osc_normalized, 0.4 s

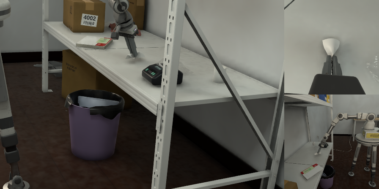R 683 135 472, 44 25 -86, 50 -87 0, 2. Camera -74 -1424 878, 44 84 -32, 90 -44 8

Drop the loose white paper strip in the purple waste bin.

[-0.234, 0.085, 0.209, 0.000, 0.000, 0.000, 0.90]
